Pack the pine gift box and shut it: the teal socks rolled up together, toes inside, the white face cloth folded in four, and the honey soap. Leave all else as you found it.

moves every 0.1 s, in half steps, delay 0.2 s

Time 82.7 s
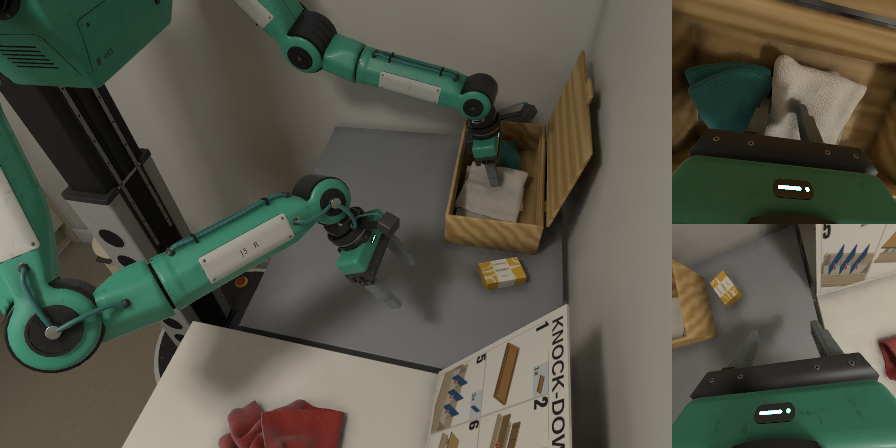C546 R512663372552584484464505407076e405609330 L572688459526596492471500404040e474612497

R563438537501482518500 L491402505498500499500
R561448535501480518500 L483402509498500496500e488512529
R560458534501480518500 L476400514497500490500e483514535
R558470533501482518500 L466400517496500489500
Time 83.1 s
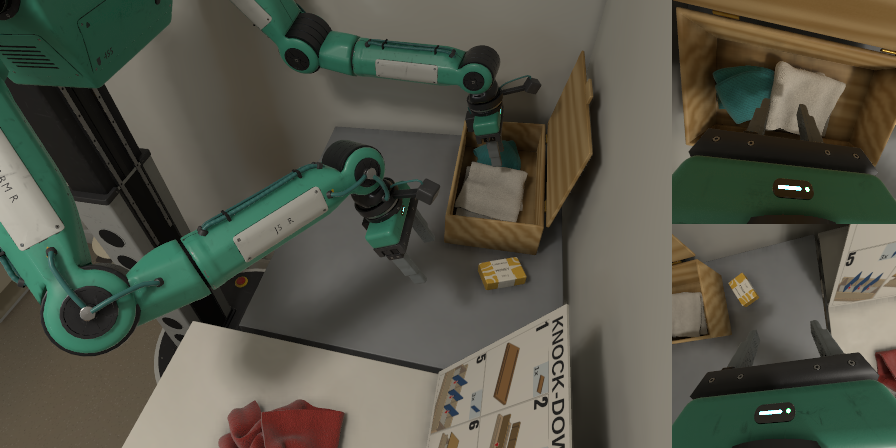C546 R523652378544589490474502404076e419605332 L572671460526596492471500404040e471614501

R558474533500482516500 L464398520495500486500
R557478532500482516500 L461400520495500486500
R557478532500482516500 L461400520495500486500
R558478530502482517500 L464400520495500486500
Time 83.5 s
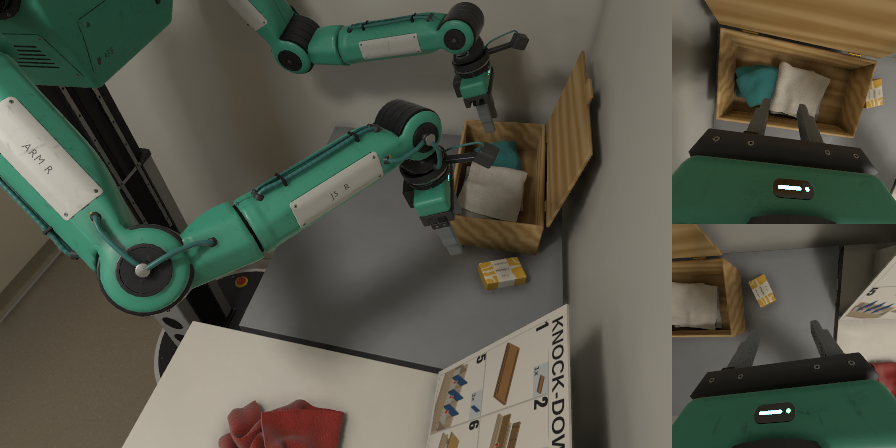C546 R534646384534594495486500401076e436598340 L567653462533594490471500404040e465618509

R558478530502482517500 L464400520495500486500
R556478529500484516500 L463400522495500486500
R557478532500482516500 L461398520495500486500
R543482523500486513500 L469420517497500490500
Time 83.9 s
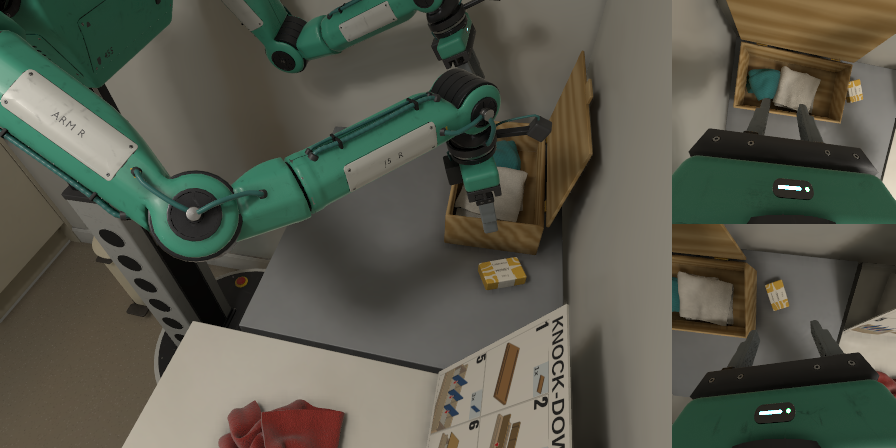C546 R549641391521598500501500400076e452589351 L558629467544589487471500404040e461620515

R519490512 L484460508498500496500
hold
hold
hold
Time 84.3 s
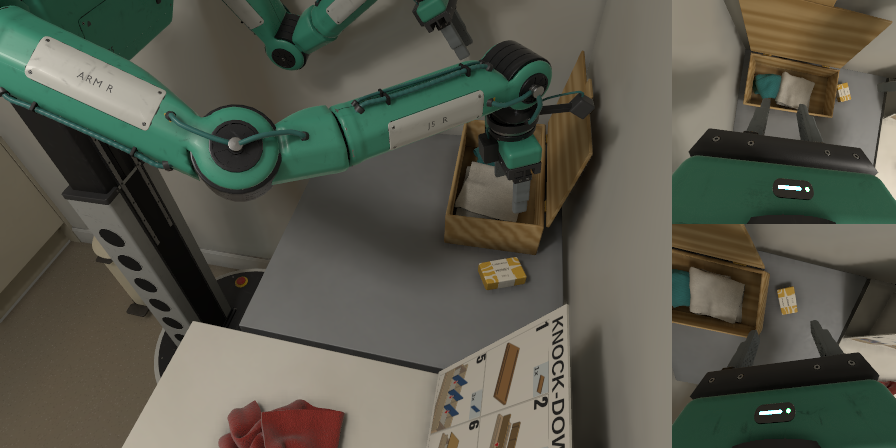C546 R558638396512599501510500400076e462580364 L553614471550585485471500404040e460620518

hold
R497496500
R496494499 L497498500
L496496499
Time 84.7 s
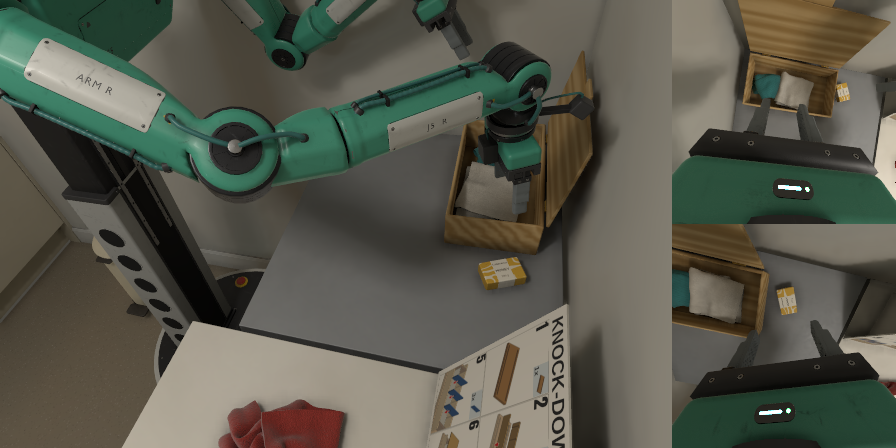C546 R558638396512599501510500400076e462580363 L553614470550585485471500404040e460620518

hold
hold
hold
hold
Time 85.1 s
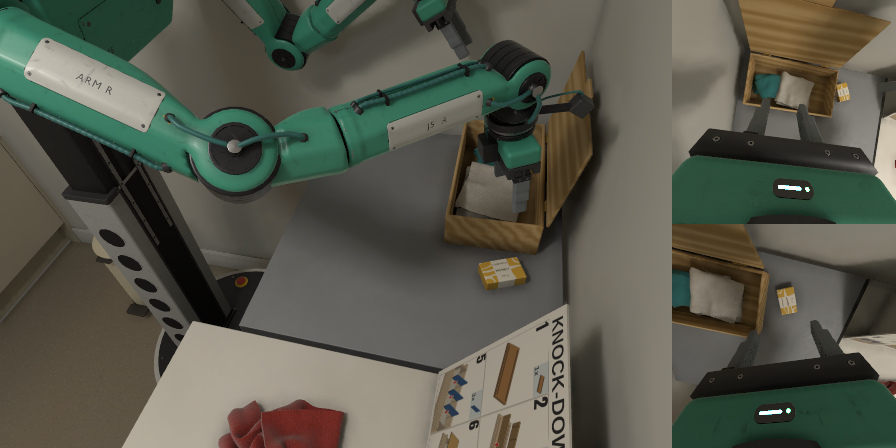C546 R558637396512599501510500400076e462580363 L553613471550585485471500404040e460620518

R497504500e506498505 L498506499e502506497
R497516500e506510505 L498518499e502518497
R497530498e506526505 L497530500e504532498
R498542499e505538507 L497540500e503540500
R498550499e503542510 L497550500e498544499
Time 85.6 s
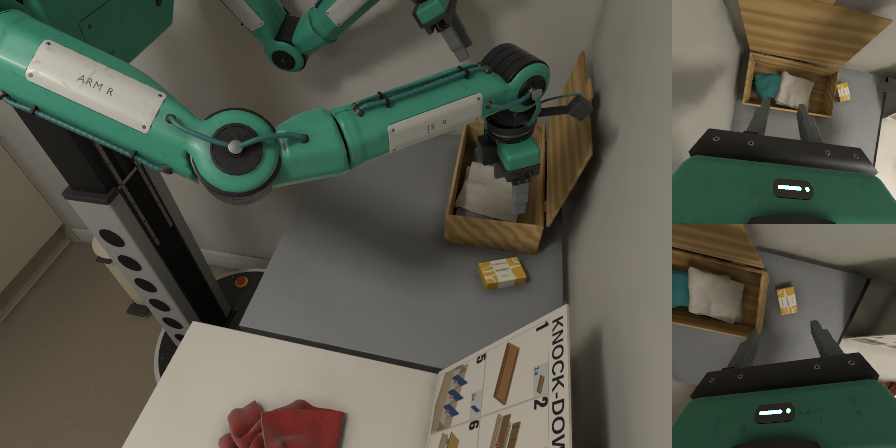C546 R558639396512599501510500400076e462581363 L553615470550585485471500404040e460622518

R497546500e503540510 L497548498e498542499
R496540499e502538507 L497540498e501540498
R496536499e503536505 L497536500e504538498
R496536499e503536505 L497534500e504538498
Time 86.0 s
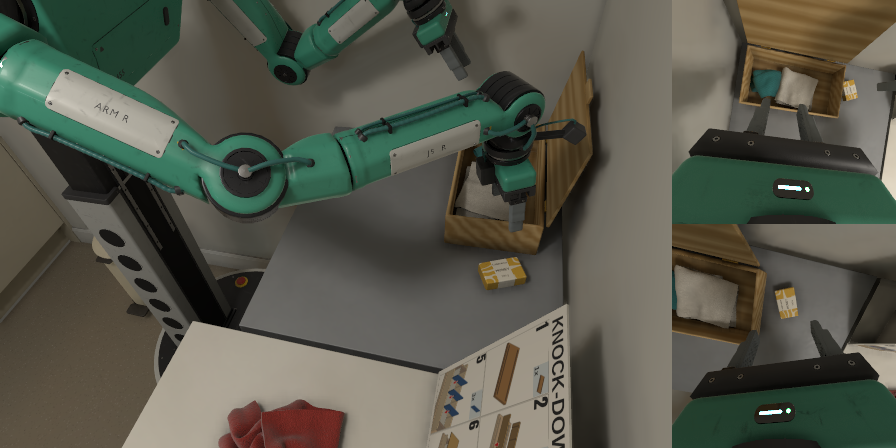C546 R558650396512599501510500400076e462590363 L553626470550585485471500404040e459631518

R497536500e505536507 L498536499e504538498
R497538500e504538508 L498538499e504540498
R497538500e505538507 L497540500e504540498
R496538499e503538505 L497538500e504540498
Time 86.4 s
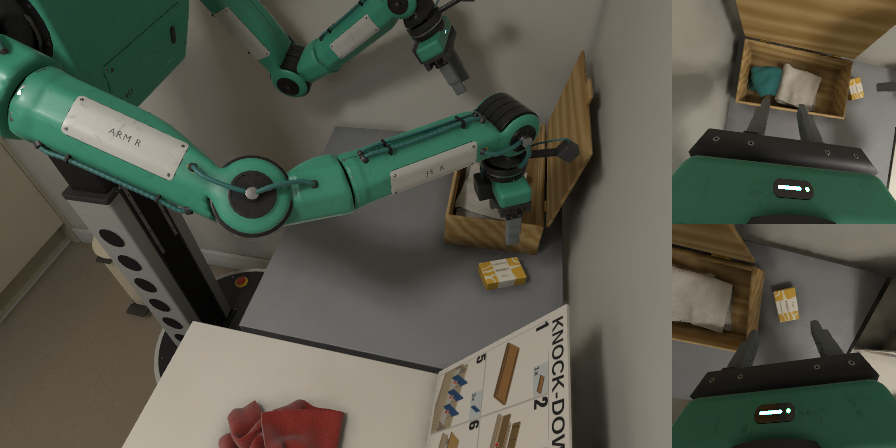C546 R558658396512599501510500400076e462599363 L553634470550585485471500404040e459640518

R497538498e503538505 L497536498e504540498
R496538499e505538507 L497538498e504540498
R497538500e505538507 L498538499e502540497
R497534500e505536507 L497536500e504540498
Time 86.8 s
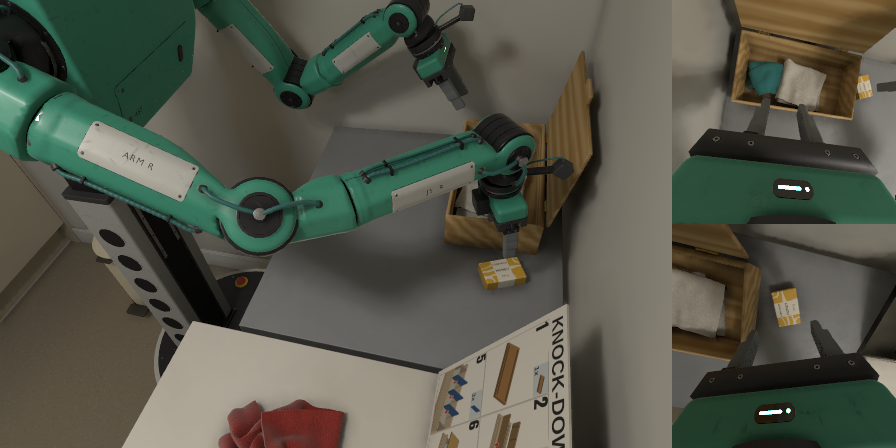C546 R558667396512599501510500400076e462608363 L553643470550585485471500404040e459648518

R498526499e505534504 L497526500e508538496
R498512499e506520502 L497512500e510524497
hold
hold
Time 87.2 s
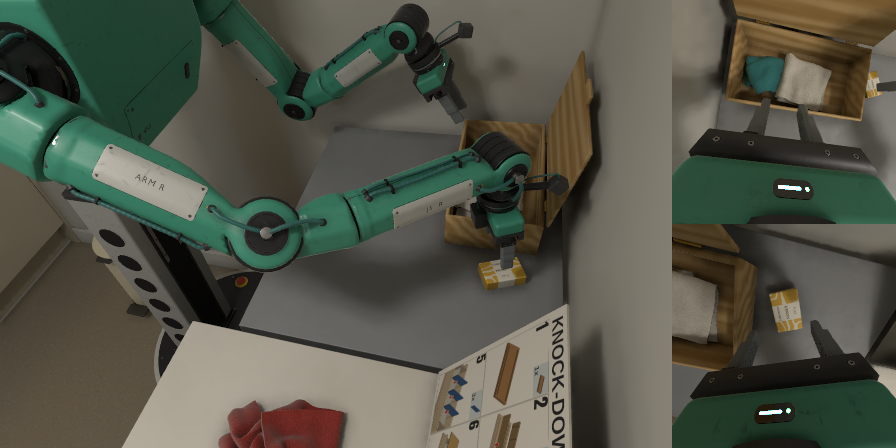C546 R558674396512599501510500400076e462616363 L553650470550585485471500404040e460657518

hold
R496500499
R496500499500500500506 L498500499
R501520498500498500500
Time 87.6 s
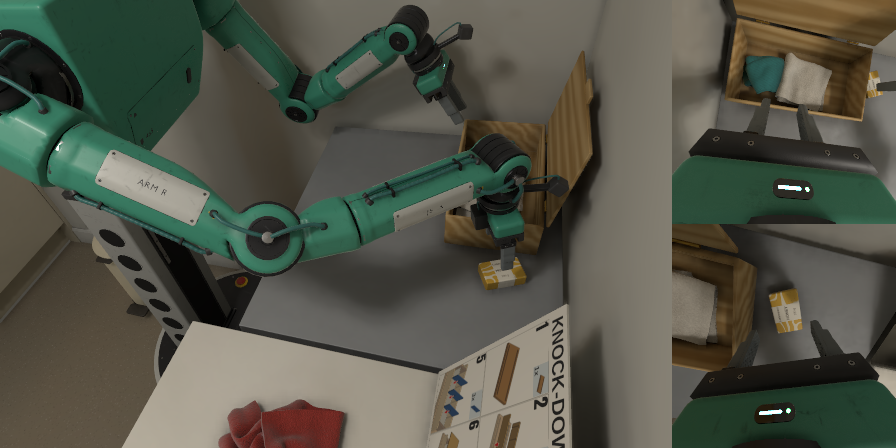C546 R558675396512599501510500400076e463617363 L553651470550585485471500404040e461658518

R507550495500496500500
R508568496500496500500
R510570497500496500500
R507560498
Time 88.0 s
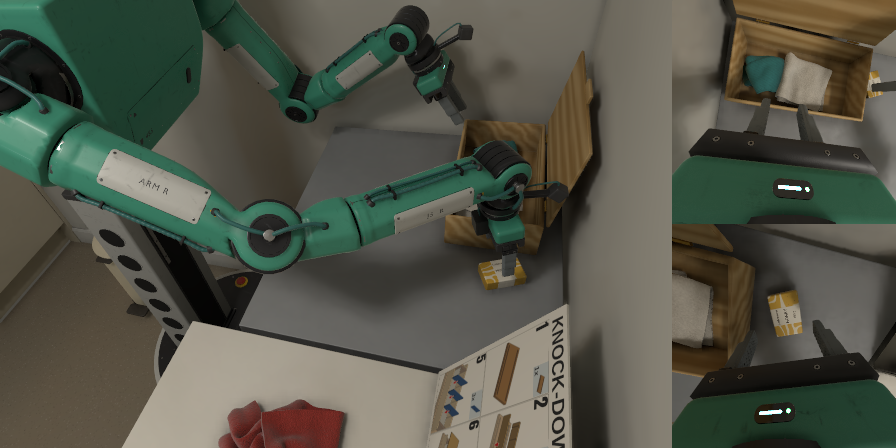C546 R559680395512599502511500401082e463618365 L553651470550585485471500404040e461658518

R504544498
R501526498
R497508500
hold
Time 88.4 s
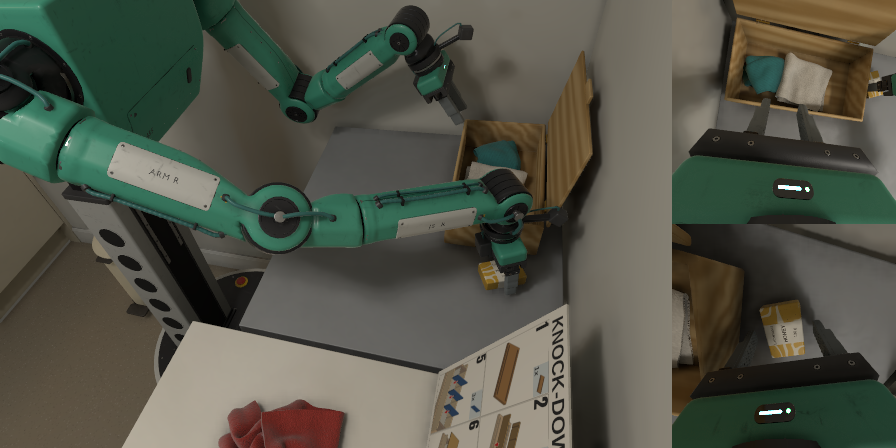C546 R561692395511599502513500401082e465618374 L553651470550585485471500404040e461658518

hold
hold
hold
R496498499498500499465 L498498499501500498540
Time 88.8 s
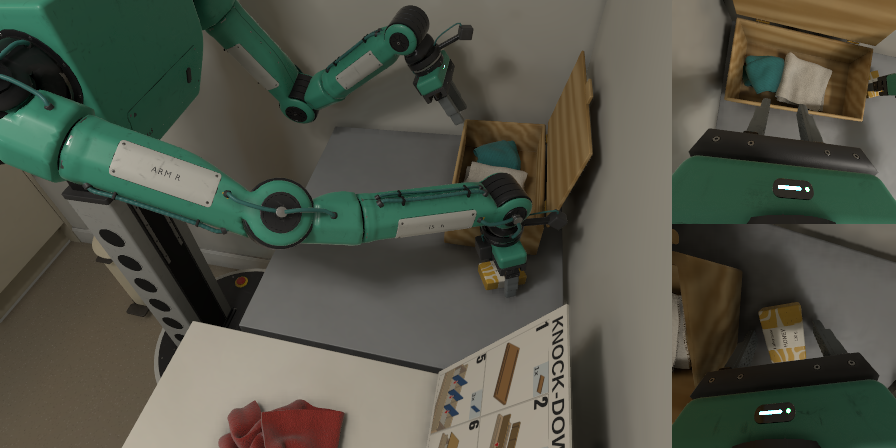C546 R561694395512599502513500401082e465618375 L553651470550585485471500404040e461658518

L498498499501500498540
L496498499500500500540
L496498499500500500526
R496496499500500500493
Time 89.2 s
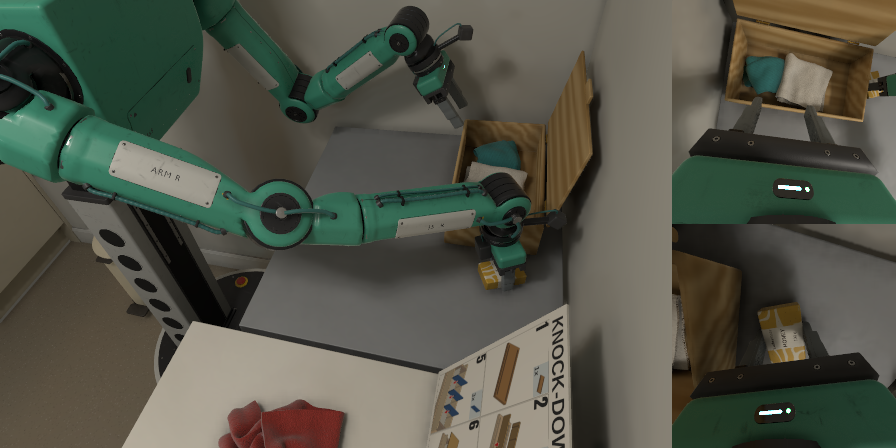C546 R561694395512599501513499401051e465618375 L553651470550585485471500404063e460658518

hold
R496496499500500500504 L500496497
L507486495
R497492500 L517470488498500499500
R497482500 L534446479498500496500
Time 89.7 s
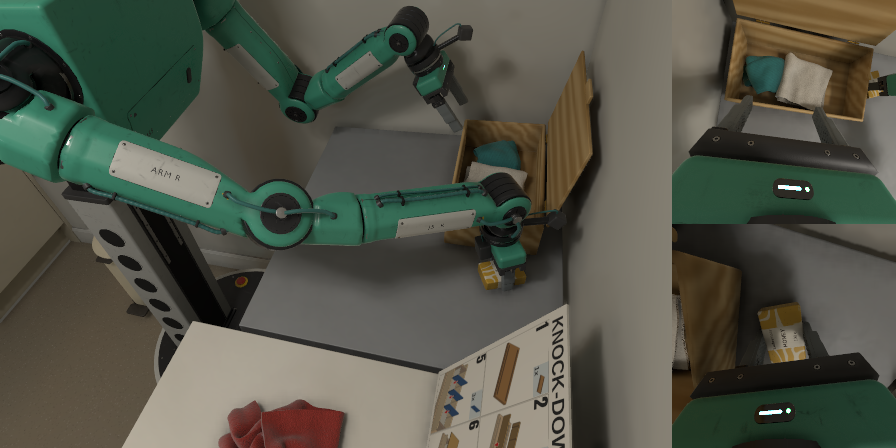C546 R561694395512599501513499401051e465618375 L553651470550585485471500404089e461658518

R496464499 L549430470498500493500
R497432498 L557420463499500492500
R496404499 L558420462498500493500
R495394506501504498500 L561424461498500493500
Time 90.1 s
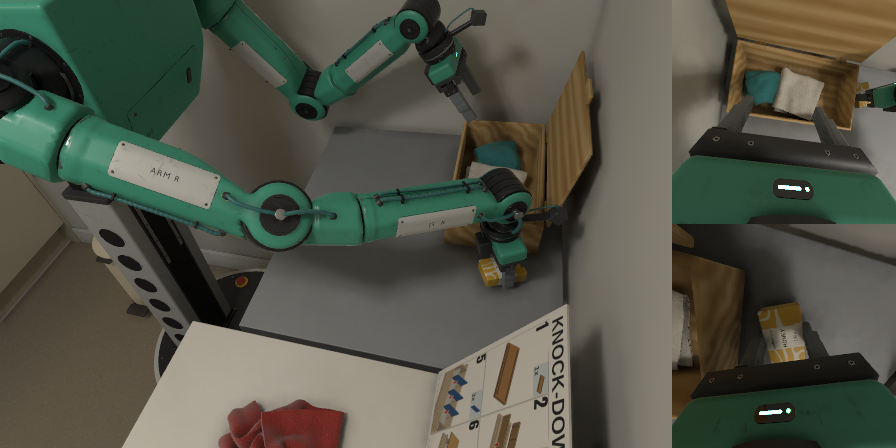C546 R561691395512599501513499401051e465618373 L560641467552584484471500404089e469653513

R494400521501512496500e506476477 L565430462499500492500
R491418544501526493500e508484493 L571436459497500490500
R489438565500538490500 L573442456497500490500
R486460586499546489500 L577448454497500490500
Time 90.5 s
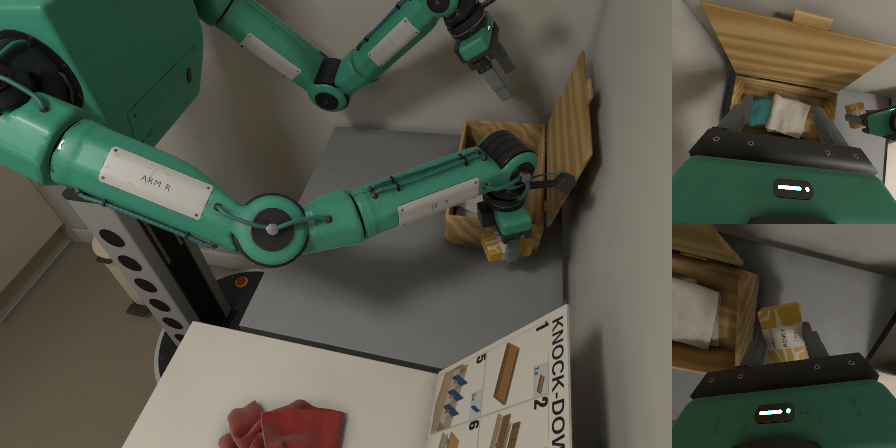C546 R561671397514599501509499400051e464615365 L574626458556581483471500404089e483642505

R485474597499544489500 L572454457497500490500
R481498602499530492500 L543472475
R480518596501516496500
R484540576 L497498500498500499500
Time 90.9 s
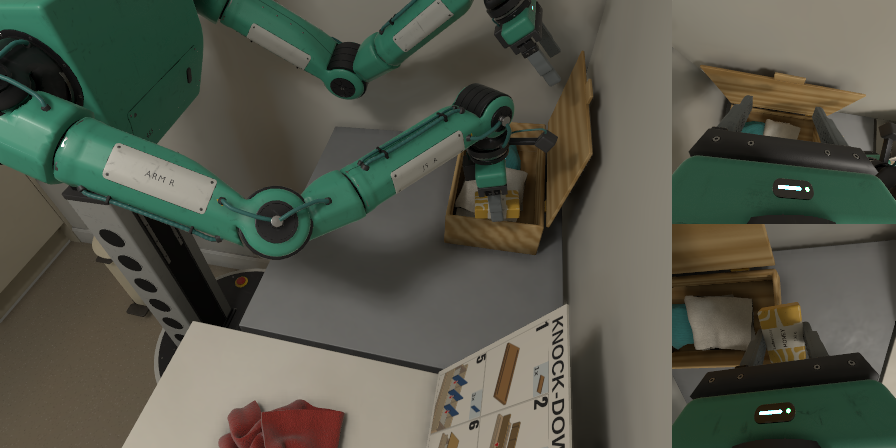C546 R558662414521598495479499402051e465616370 L590615449561577482471501404089e493630497

R489558553
R493576525
R495582506
R496578499e493512522
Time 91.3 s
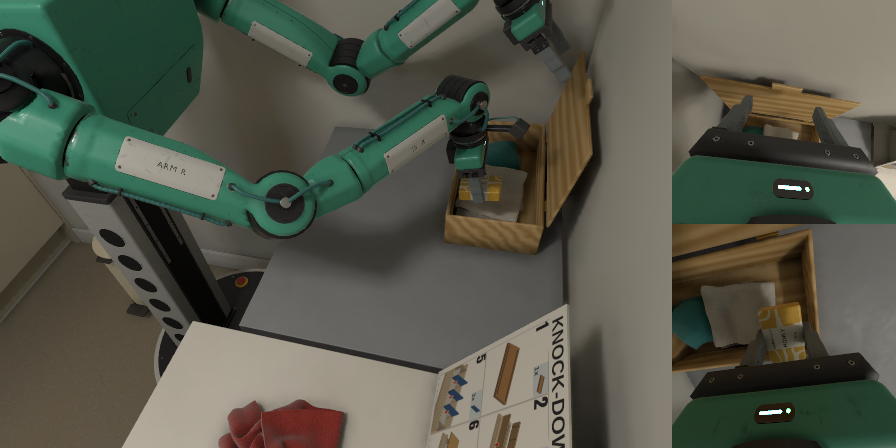C546 R556670430522597493472500404051e465620382 L592614448562576481471500404089e494628496

R497564498e497506520
R497546498
R496532499
R497514500
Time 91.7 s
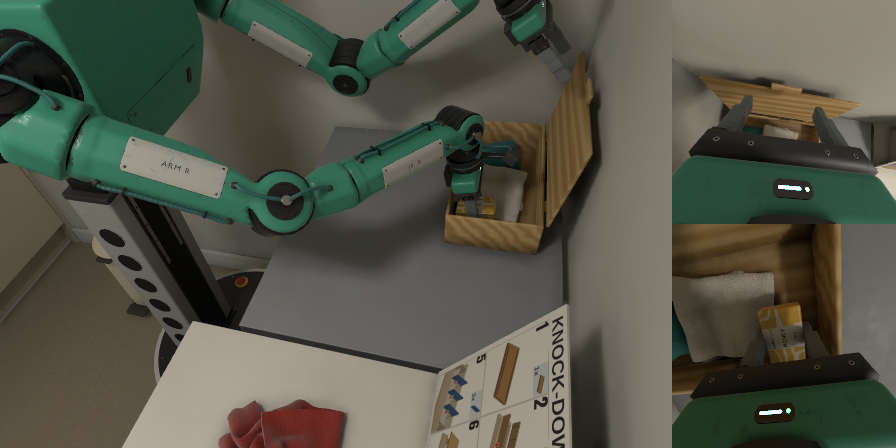C546 R556686431522597493472500404051e463623387 L592614448562576481471500404089e494629496

hold
L497498498
hold
hold
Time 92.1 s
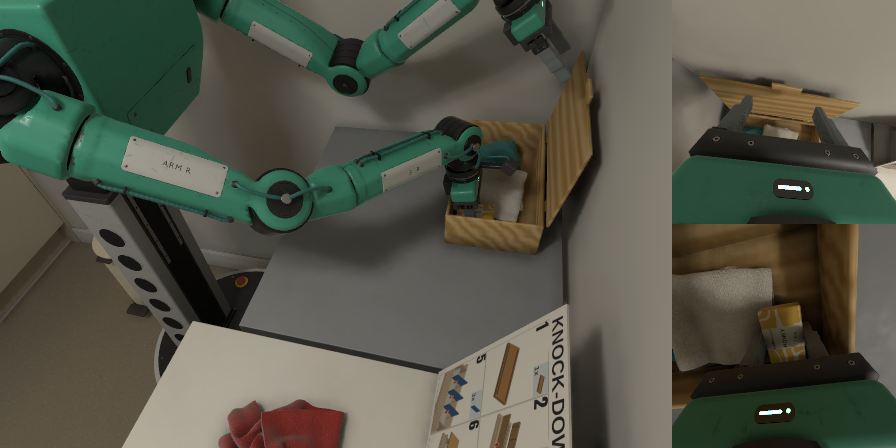C546 R556691431523597494472500404051e462624388 L592614448562576481471500404089e494629496

hold
hold
L497496498
hold
hold
R497498498498502499510
hold
R496498499500500500500
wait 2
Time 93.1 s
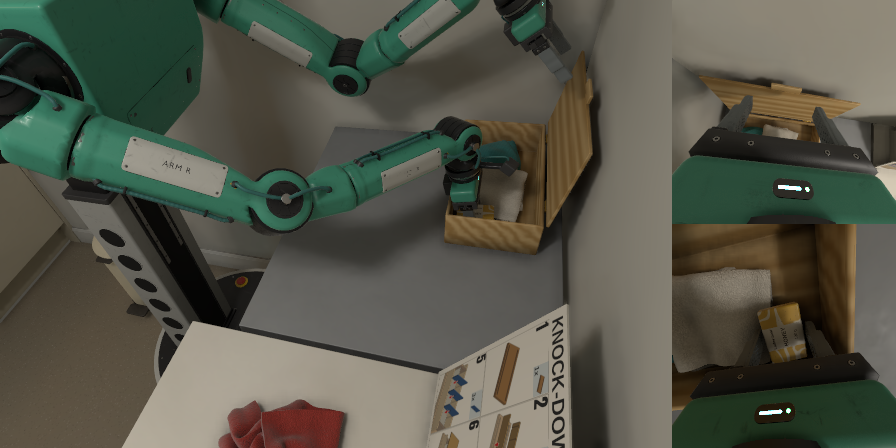C546 R556691431523597493471500404061e462624388 L592614448562576481471500404089e494629496

hold
hold
R497484498 L496496499
R497464498
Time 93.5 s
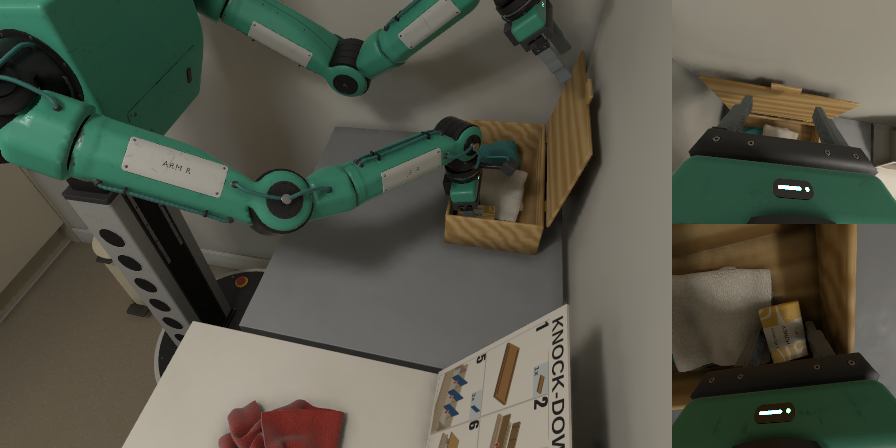C546 R555691431523597493472500404061e462624388 L592614448562576481471500404089e494628496

R498436499
R497410498 L497496498
R487400490 L500500497498500493500
R476412479500500497500e503488451 L501506496495500483500
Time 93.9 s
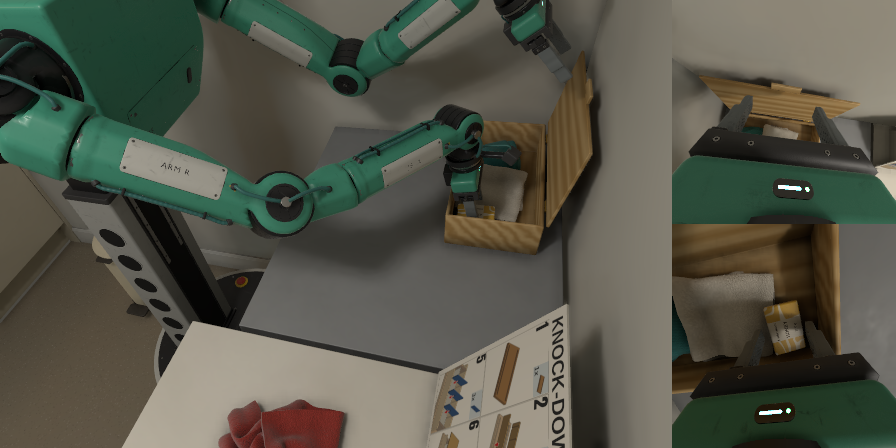C546 R555684431523597493472500404061e463623386 L592614448562576481471500404089e494629496

R460434464498500496500e491502434 L505516494492500471500
R444454448498500496500 L509522492488500460500
R431472436498500493500 L511526493486500453500
R423482427498500493500 L511526493484500449500
